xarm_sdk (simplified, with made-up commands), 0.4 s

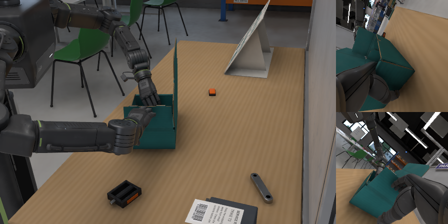R 437 -217 118, 13 56 -82, 18 80 57, 71, tips 13 -3 105, 17 81 105, 3 81 105, -11 82 102, -24 83 89. L 454 80 19, 36 -5 -93, -2 100 -6, 17, tips 12 -25 104, 17 -54 105, 3 -54 105, -11 -55 102, -23 -57 92. Base. Camera 541 -1119 664, -2 88 -48, 100 0 -4
right.set_servo_cartesian([437.2, -216.5, 117.6, 145.0, 0.1, 167.1])
right.set_gripper_position(751)
right.move_thumb(12.6, -2.5, 104.7)
right.move_index(17.5, 81.0, 105.5)
right.move_middle(3.2, 81.5, 105.4)
right.move_ring(-10.6, 82.0, 102.3)
right.move_little(-23.6, 82.6, 88.6)
left.set_servo_cartesian([454.3, 80.4, 19.0, -176.5, 21.1, -177.7])
left.set_gripper_position(175)
left.move_thumb(11.8, -24.8, 103.9)
left.move_index(17.5, -54.1, 105.3)
left.move_middle(2.9, -54.0, 104.9)
left.move_ring(-10.6, -55.3, 102.1)
left.move_little(-23.3, -57.2, 91.9)
base.move(0.0, 0.0, 0.0)

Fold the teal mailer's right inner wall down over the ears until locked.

right.set_servo_cartesian([444.0, -158.3, 108.7, 145.0, 0.1, 171.9])
right.set_gripper_position(753)
right.move_thumb(12.6, -2.7, 104.9)
right.move_index(17.5, 81.3, 105.9)
right.move_middle(3.2, 82.1, 105.4)
right.move_ring(-10.6, 81.9, 102.3)
right.move_little(-23.5, 82.7, 89.0)
left.set_servo_cartesian([455.0, 81.7, 14.8, -176.4, 21.2, -177.7])
left.move_thumb(11.9, -24.6, 103.9)
left.move_index(17.5, -54.2, 105.4)
left.move_middle(2.9, -54.2, 105.0)
left.move_ring(-10.5, -55.3, 102.0)
left.move_little(-23.4, -57.2, 91.9)
